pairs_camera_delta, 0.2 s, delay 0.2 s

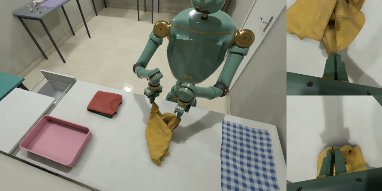R 59 39 991, -5 74 68, 82 -35 44, 6. L 221 132 917, -5 75 65, 53 -54 66, 2. Base. Camera 964, -3 -62 -78

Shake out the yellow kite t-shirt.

R: position x=-9 y=-32 z=-59 rotation rx=-6.5 ry=-12.7 rz=-8.7 grip=-5 | L: position x=+48 y=-32 z=-64 rotation rx=-8.2 ry=-8.8 rz=-4.5 grip=-2
